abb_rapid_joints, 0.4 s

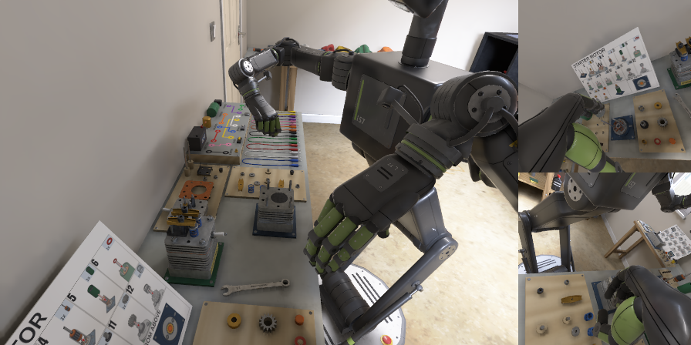R joints 86 81 -89 121 126 -78 -78, 291 -260 190, -2 3 -100, -40 92 4, 8, tips 17 31 107, 18 64 108, 6 43 74, -10 40 66, -22 39 60. L joints 54 71 -16 123 76 -102 37, 405 343 339, 0 0 -100, -100 0 0, 96, tips 15 12 123, 21 -106 124, 4 -106 125, -13 -107 122, -28 -104 102. Torso joints 446. Base. Camera 629 574 652, -29 -77 -56, -94 34 2
T_ROB_R: MoveAbsJ [86.2,80.6,-88.6,120.6,126.4,-78.4,-78.0], vmax, fine, tool0;
T_ROB_R: g_MoveTo 7.8;
T_ROB_R: Set_thumb [17.3,30.8,106.6];
T_ROB_R: Set_index [17.8,63.9,107.5];
T_ROB_R: Set_middle [6.1,43.3,74.3];
T_ROB_R: Set_ring [-9.9,40.1,66.0];
T_ROB_R: Set_little [-21.6,38.8,59.8];
T_ROB_L: MoveAbsJ [53.9,70.7,-15.6,123.2,75.6,-101.8,37.2], vmax, fine, tool0;
T_ROB_L: g_MoveTo 96.0;
T_ROB_L: Set_thumb [15.0,12.0,123.1];
T_ROB_L: Set_index [21.1,-105.6,124.2];
T_ROB_L: Set_middle [4.0,-106.2,125.3];
T_ROB_L: Set_ring [-12.6,-106.9,121.5];
T_ROB_L: Set_little [-28.2,-104.4,102.2];
Set_torso [445.9];
Set_base [0.0,0.0,0.0];

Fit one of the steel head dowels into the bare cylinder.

T_ROB_R: MoveAbsJ [75.5,78.3,-93.5,117.6,119.4,-68.3,-85.6], vmax, fine, tool0;
T_ROB_R: g_MoveTo 8.0;
T_ROB_R: Set_thumb [17.0,30.3,106.3];
T_ROB_R: Set_index [17.3,63.1,107.5];
T_ROB_R: Set_middle [6.0,44.1,74.1];
T_ROB_R: Set_ring [-10.0,40.2,65.6];
T_ROB_R: Set_little [-21.5,38.8,59.3];
Set_base [0.2,-0.1,0.0];
